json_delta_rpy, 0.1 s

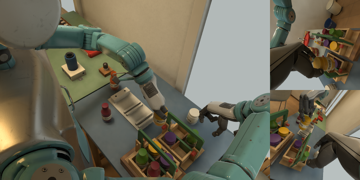R 536 -159 211, -11 0 -99, -6 100 1, 29, tips 15 17 124, 15 77 125, 6 43 74. L 417 -40 231, 42 -3 -91, 8 100 0, 25, tips 16 -18 124, 16 -72 125, 7 -45 62. Base. Camera 125 -383 831, 32 58 -75, 89 -47 1

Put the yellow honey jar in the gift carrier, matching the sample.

{"left": {"position": {"x": -5.8, "y": -20.0, "z": 7.4}, "rotation": {"roll": 0.2, "pitch": 0.0, "yaw": -2.2}, "grip": 0.10}}
